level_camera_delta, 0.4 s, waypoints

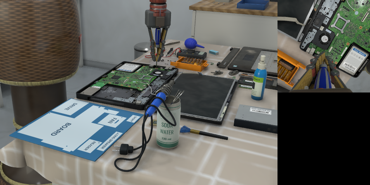R 74 394 1308, 0 100 0, -99 0 -16, 11. Base. Camera 457, 0 39 92, 100 -1 0

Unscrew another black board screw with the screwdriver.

R502502500501391500492 B500500500
